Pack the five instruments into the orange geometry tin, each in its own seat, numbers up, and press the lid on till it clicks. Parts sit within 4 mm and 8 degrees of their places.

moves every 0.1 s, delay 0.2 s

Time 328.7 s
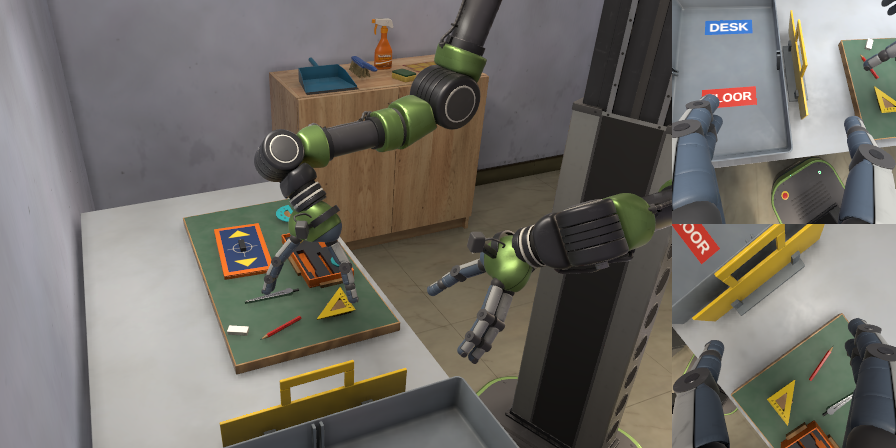C530 R490653462492592462402499517126t500425646i512574647m488574647e553588527 L545641430437576487480500598126t500575645i512426647m488426647e659594464

R501499500 L501499500
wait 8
R501499501500500501500t500501500i500499500m500499500 L503500501
R501499503500499503500t500509500i500491500m500491500 L510501503500499500500
R502499505500497507500t500512500i500488500m500488500 L520501505500498500500
R502499507501495511500t500511500i500489500m500489500 L533501508500496500500
R502498509501493514500t500510499i500490499m500490499 L544500510500494500500
R501497512502491518500t500511500i500489500m500489500 L555498511500491501500
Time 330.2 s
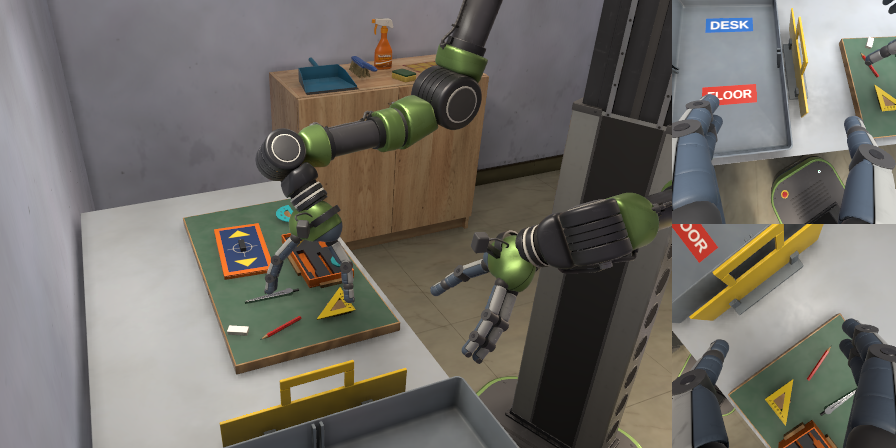C530 R490653463490592462401496516116t500433646i512565647m488565647e554589528 L547642430437576486479500598126t500575645i512426647m488426647e661594465

R500495515503490520500t500511500i500489500m500489500 L562498510499487501500
R499492517504488523500t500512500i500488500m500488500 L565504508500484500500
R498489518505487524500t500511497i500489496m500489496 L564513505500481499500
R497487519506486525500t500511492i500489491m500489491 L560525503501480497500
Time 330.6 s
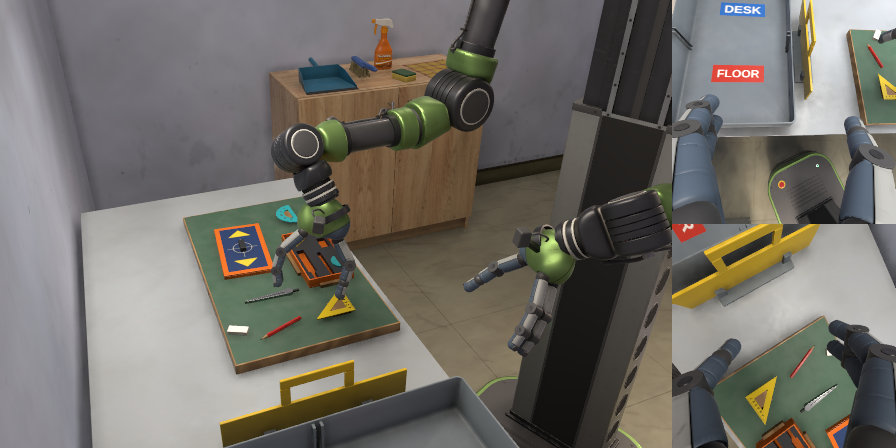C530 R490652466476589462403477506090t500446646i512552647m488552647e561591531 L565641433438576480470500595126t500575645i512426647m488426647e676591475

R495485519507485525500t500513486i500487485m500487485 L556535502502480495500
R494484520509485524500t500512487i500488488m500488488 L552543503502482494500
R492483520510485523500t500511491i500489492m500489492 L549546504502483493500
R492483520511485522500t500510496i500490497m500490497 L547548506502484492500
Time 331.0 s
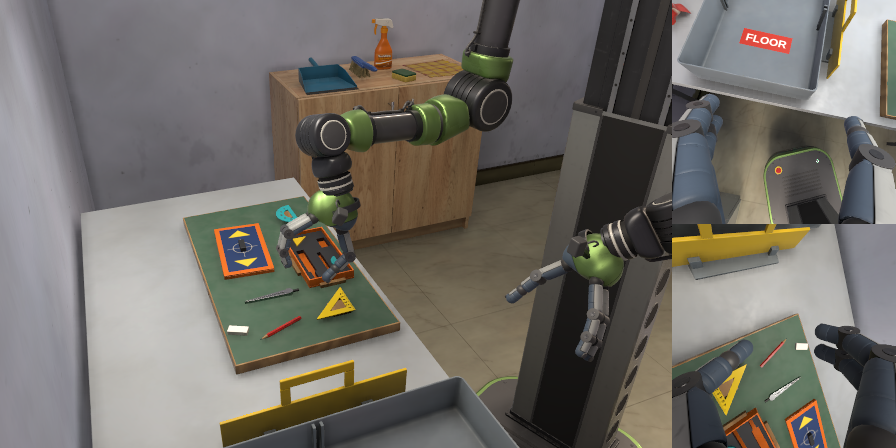C530 R488648473457582462414450489058t500461638i512536638m488536638e571593536 L586649434446578468449500586126t500575645i512426647m488426647e690584489

R491483520511485521500t500509499i500489499m500489499 L547548507502485491500
R492483518512486519500t500504500i500499500m500499500 L547547508502485491500
R492485517512487517500t500505498i500497499m500497499 L548546509501486491500
R492486515512488515500t500504500i500497500m500497500 L546543510501486491500
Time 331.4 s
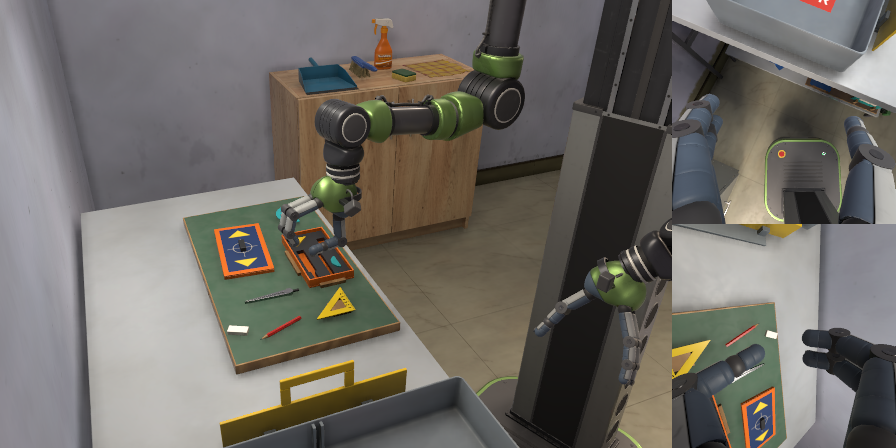C530 R485642480443573462434432467032t500474630i512523631m488523631e578594540 L602665436460583461433503575126t500575645i512426647m488426647e695580495

R492489514512489513500t500505500i500495500m500495500 L544540510500487492500
R492490512511491511500t500504500i500495500m500495500 L540535509500489492500
R493492511510492509500t500504498i500497499m500497499 L536530508499490493500
R494493509509493507500t500510495i500493497m500493497 L531524507499492494500
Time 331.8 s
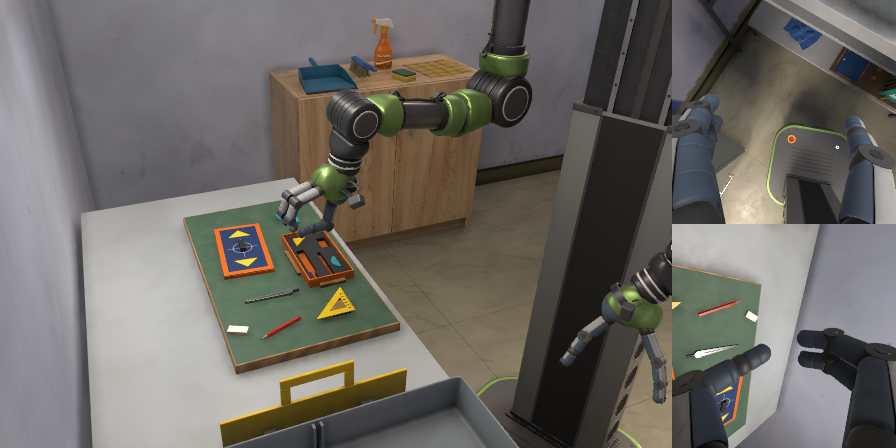C530 R482637485436567463454428449023t500480629i512520630m488520630e582594543 L618680439476587457423510563126t500575645i512426647m488426647e696578498

R494494508508494506500t500502499i500498499m500498499 L526520506499493495500
R496496506506496505500t500504499i500496499m500496499 L521515504499495496500
R497497504504497504500t500495503i500502502m500502502 L516511503499496497500
R498498502 L510506502
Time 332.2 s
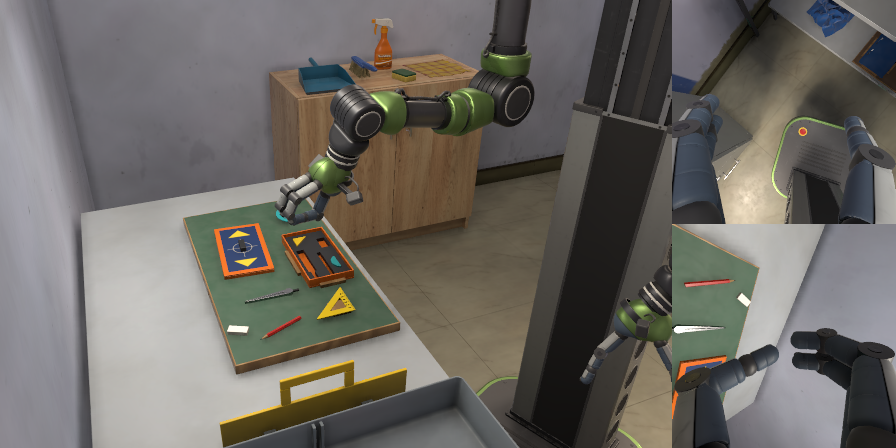C530 R479634488433565464466430437010t500487626i512514629m488514629e583594543 L630690441487588454417516554126t500575645i512426647m488426647e696578500

hold
R500499501501500500500
Ri500501500m500501500
hold
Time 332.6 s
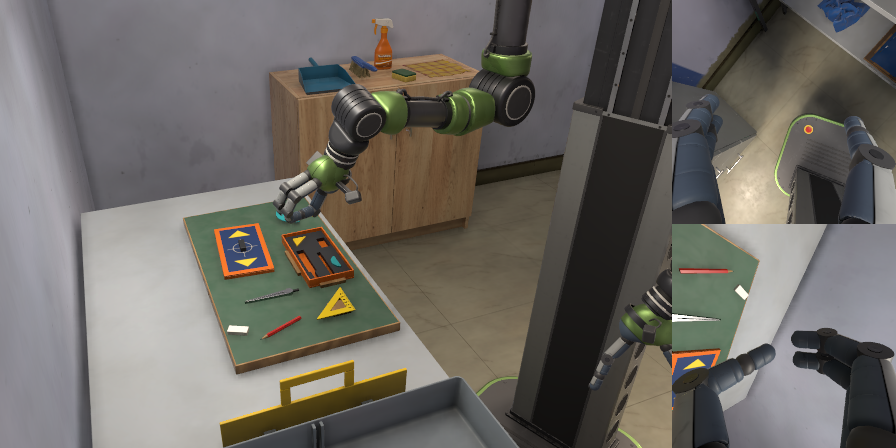C530 R478634490432564465470431434016t500483629i512515630m488515630e583594544 L634693442491588453416519551126t500575645i512426647m488426647e696577501

hold
R500502500 L500502500
R500508500e500508500 L500507500e502508497
R500516500e500517500 L500516500e502517497
R501525500e501524500 L500525500e501525498
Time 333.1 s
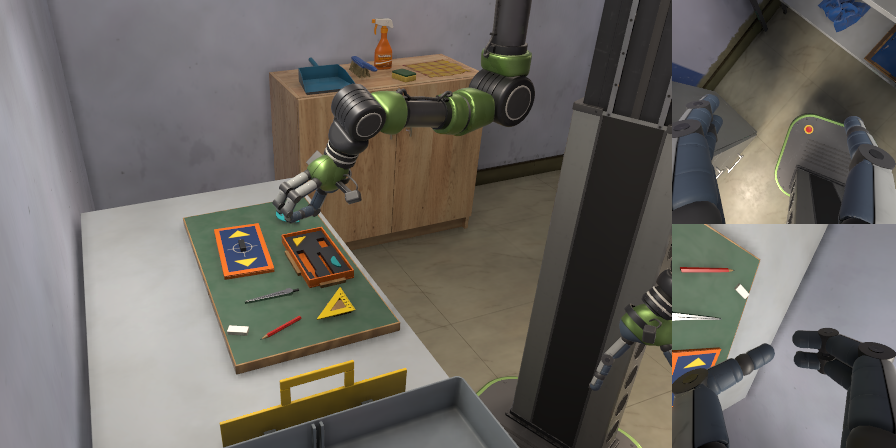C530 R478634490432564465470432433017t500482629i512516630m488516630e583594544 L634693442491588453416519551126t500575645i512426647m488426647e696578501

R501531500e501526501 L500531500e498529497
R501531500e501526501 L500531500e498529497
R500528500e501526500 L501528500e499527499
R500525500e500526500 L501526500e500526500
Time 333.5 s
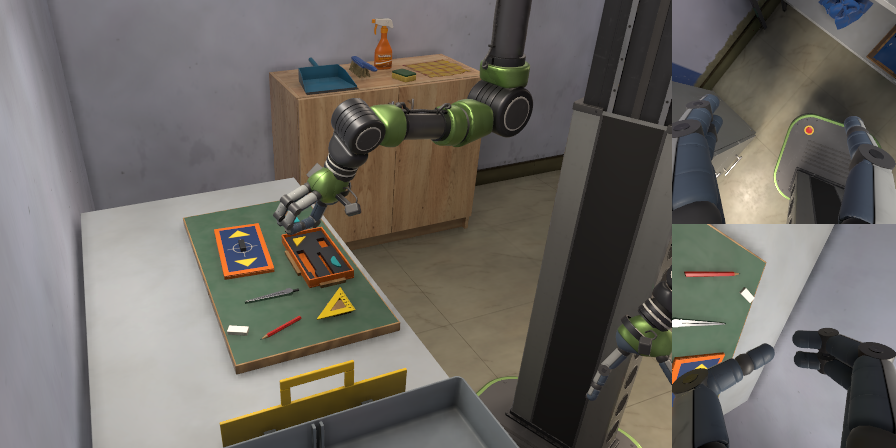C530 R478641490432564465470432433017t500482629i512516630m488516630e583600544 L634700442491588453416519551126t500575645i512426647m488426647e696585500

R500525500e500526500 L501526500e500526500
R500524501e501526500 L500525500e500526500
R500523500e500526500 L500523500e501525501
R501518500e500525500 L500518500e503523503
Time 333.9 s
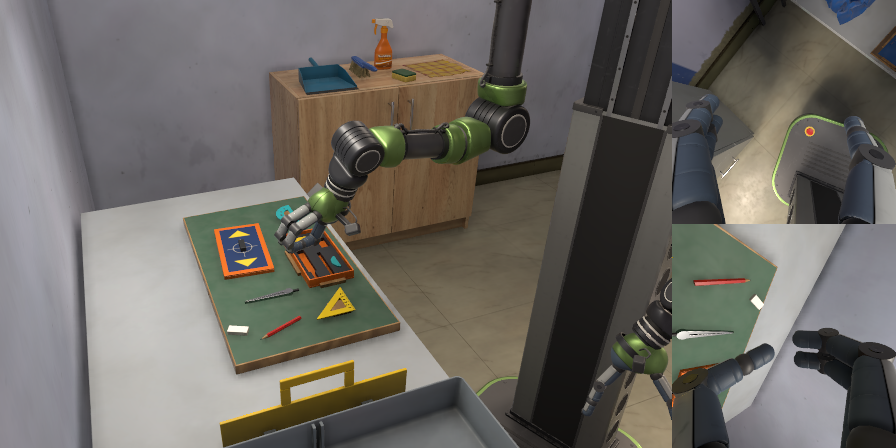C530 R478651490432564465470432433017t500482629i512516630m488516630e583609544 L634710442491588453416519551126t500575645i512426647m488426647e696594499

hold
hold
hold
hold
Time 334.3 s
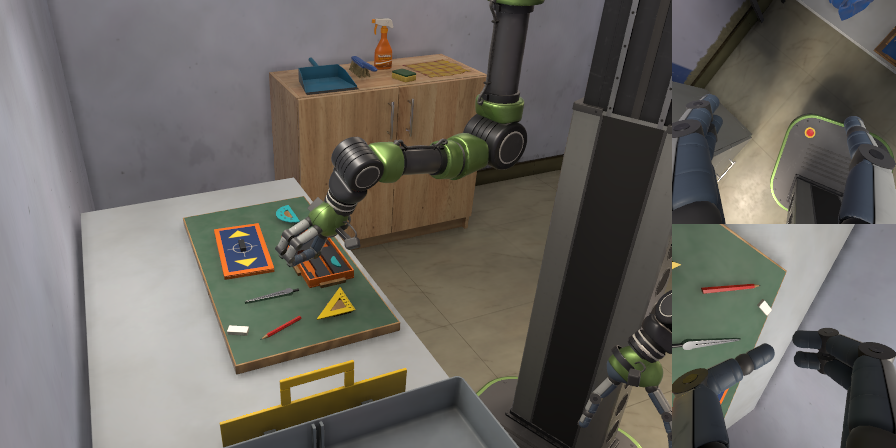C530 R478658490432564465470432433017t500482629i512516630m488516630e583618544 L634717442491588453416519551126t500575645i512426647m488426647e696602500

hold
R498501506506495503500
R495502513512490506500
R492504521522484510500
R489507527530480513500
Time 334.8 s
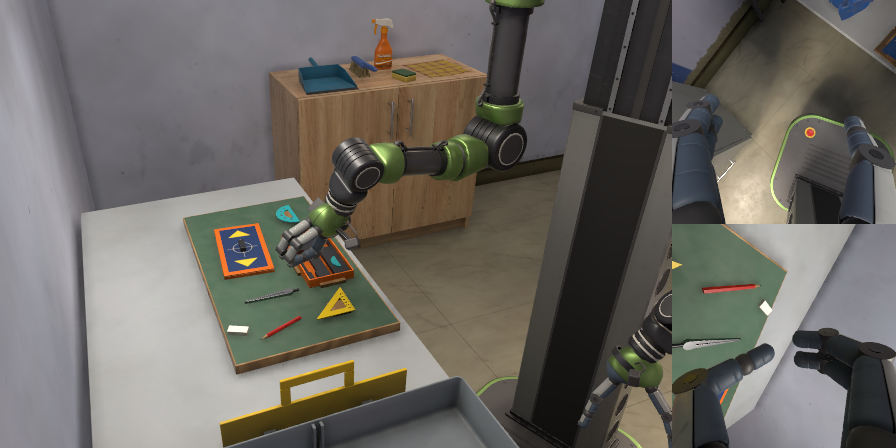C530 R478658490432564465471433432017t500482629i512516630m488516630e583618544 L634717442491588453416519551126t500575645i512426647m488426647e696602500

R488514531536476516500
R487521533539474515500
R488529531539473506500
R488533527538475494500
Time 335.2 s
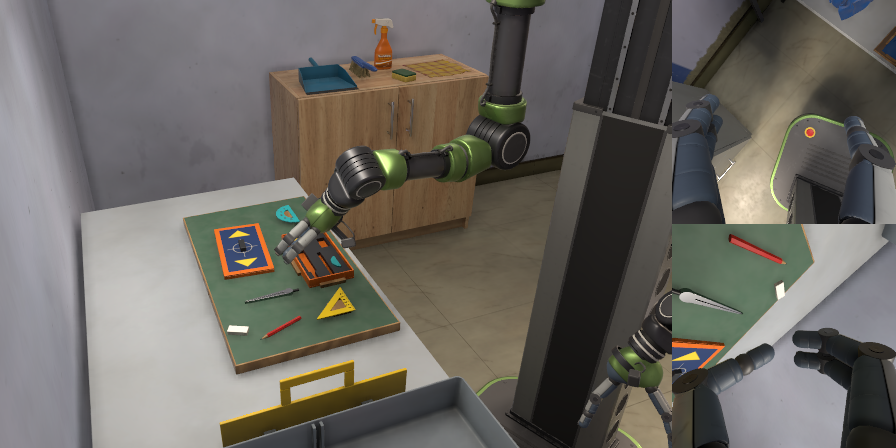C530 R474660498430565470497455411017t500482629i512516630m488516630e586618545 L634717442491588453416519551126t500575645i512426647m488426647e696602500

R489533520533481478500
R490530513528486466500
R492526507523492461500
R494524503518494460500
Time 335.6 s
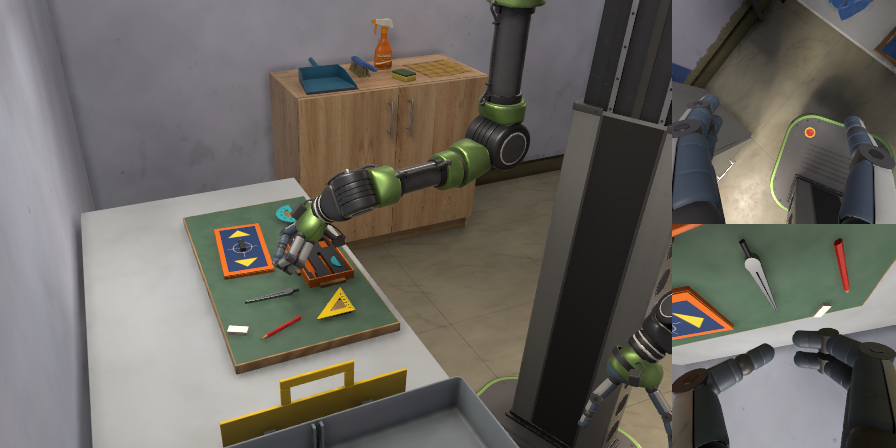C530 R471671508440578481526497404017t500482629i512516630m488516630e583618543 L634717442491588453416519551126t500575645i512426647m488426647e696602500

R496522502514497465500
R497522501510498471500
R499520501507499482500
R500518501504499490500
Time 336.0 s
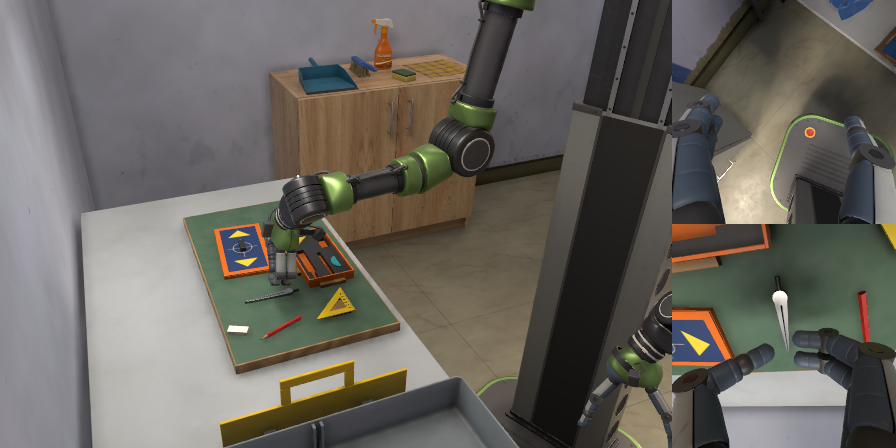C530 R469681511482598499535506407017t500482629i512516630m488516630e562615532 L634717442491588453416519551126t500575645i512426647m488426647e696602500

R502512501
R501506500500500499500
hold
hold
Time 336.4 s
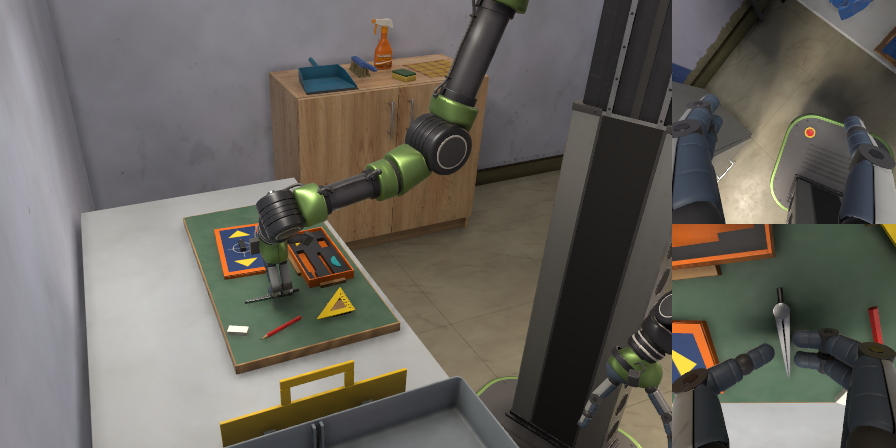C530 R469688511499600506537506407017t500482629i512516630m488516630e551612528 L634717442491588453416519551126t500575645i512426647m488426647e696602500

hold
R501505501
R502509501
R502511501
R501509500
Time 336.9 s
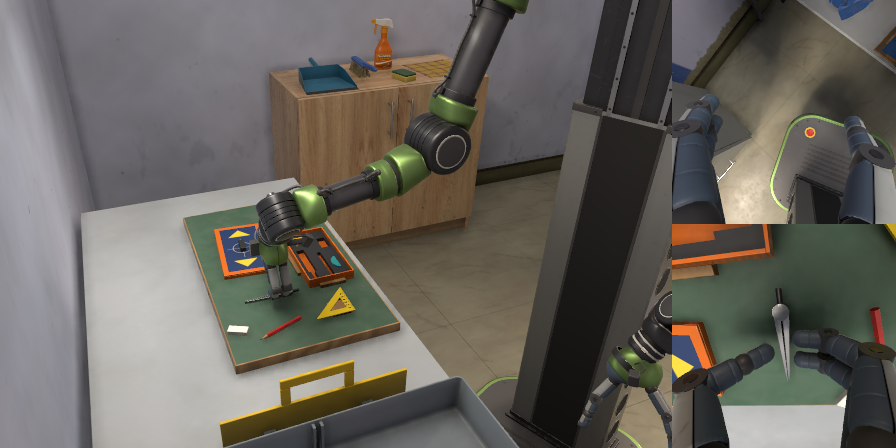C530 R469689511499600505537505407017t500482629i512516630m488516630e551612528 L634717442491588453416519551126t500575645i512426647m488426647e696602500

R501506500
hold
hold
Rt500504500i500496500m500496500
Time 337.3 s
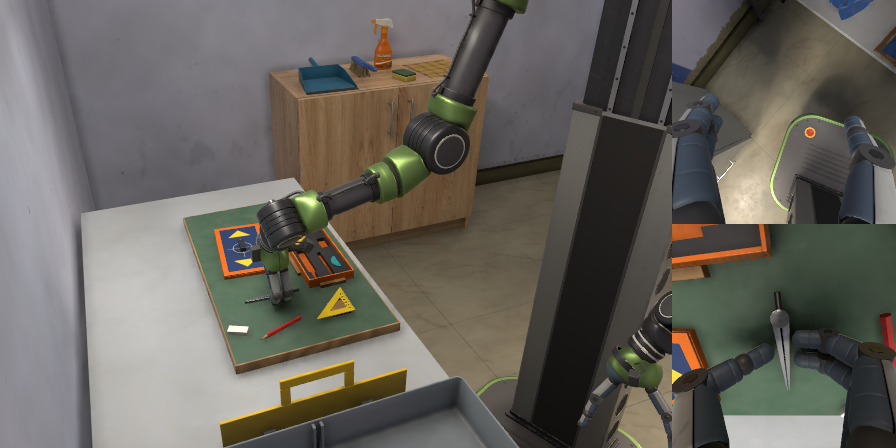C530 R469692511499600505537505407017t500482629i512516630m488516630e550612527 L634717442491588453416519551126t500575645i512426647m488426647e696602500

Ri500495500m500495500
Rt500505500
Rt500505500i500495500m500495500
Rt500504500i500495500m500495500
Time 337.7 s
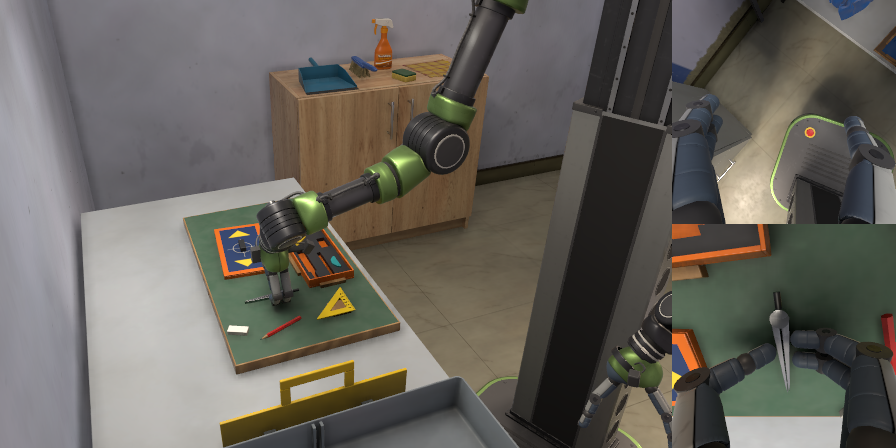C530 R469693511499600505537505407012t500485629i512514630m488514630e550612527 L634717442491588453416519551126t500575645i512426647m488426647e696602500

Rt500505500i500495500m500495500
Rt500499500i500500499m500498500
Rt500502499i500498499m500499499
Rt500503498i500497498m500498498
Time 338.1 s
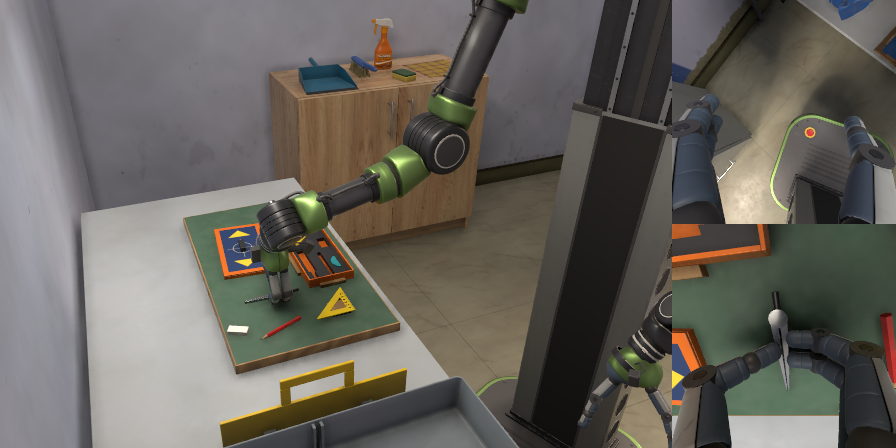C530 R469692511499600505537505407004t500489630i512510631m488509631e550612527 L634717442491588453416519551126t500575645i512426647m488426647e696602500

hold
Rm500497498
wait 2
R501488501500501500500
R501476502498503502500
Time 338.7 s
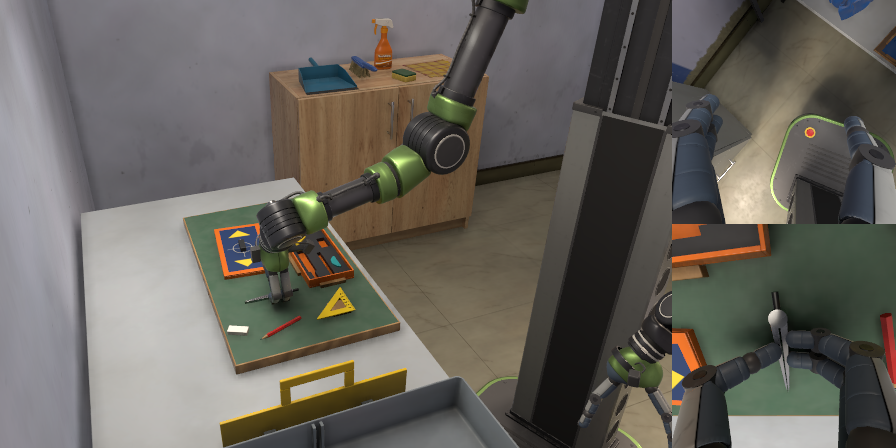C530 R469692511499600505537505407004t500489629i512510631m488509631e550612527 L634717442491588453416519551126t500575645i512426647m488426647e696602500

R502465503491509510500
R505463506483515519500
R507466508475522525500
R509471509469526527500
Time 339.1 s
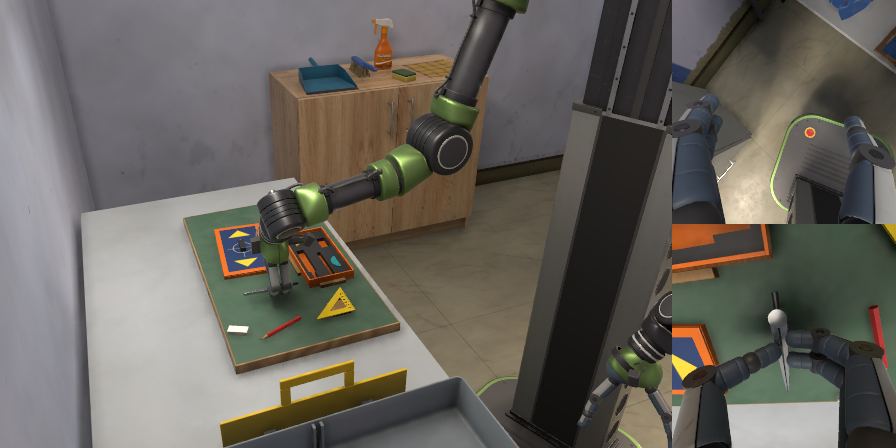C530 R469686511496600502533503406004t500489629i512510631m488509631e554613529 L634717442491588453416519551126t500575645i512426647m488426647e696602500

R508476510466531524500
R508479510464533519500
R507482511463536512500
R507484511463537505500
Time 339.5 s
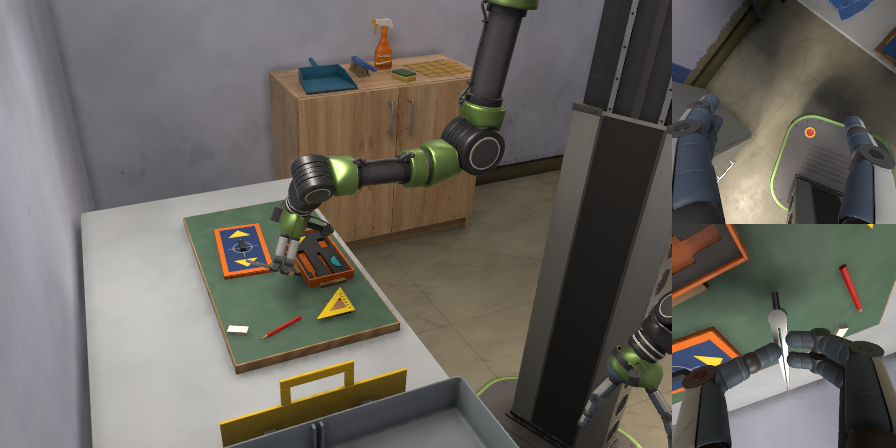C530 R471676513464590476507477403004t500489629i512510631m488509631e573617539 L634717442491588453416519551126t500575645i512426647m488426647e696602500

R507486511463538498500
R507487511464537492500
R507489511465537486500
R507491511466537483500
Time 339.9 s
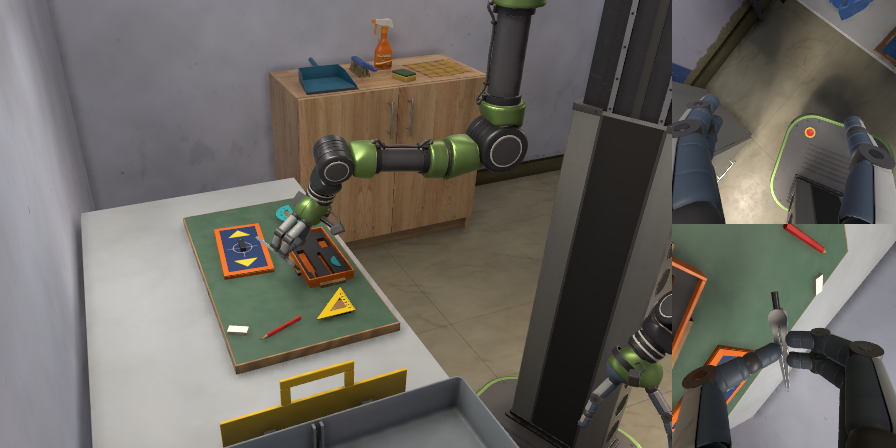C530 R472669517441571462472438427004t500489629i512510631m488509631e585618543 L634717442491588453416519551126t500575645i512426647m488426647e696602500

R507493511466536481500
R507494511467536480500
R507495511467536480500
R507496511467536480500t500504498
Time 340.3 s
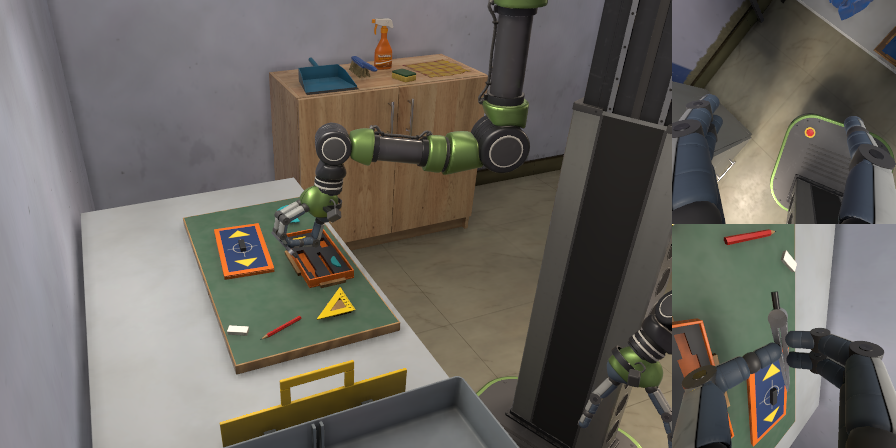C530 R475666521436566461437426477004t500489629i512510631m488509631e585618542 L634717442491588453416519551126t500575645i512426647m488426647e696602500

R507497511467536480500
R507498511466537480500
R507500511466537480500
R507501511466537481500
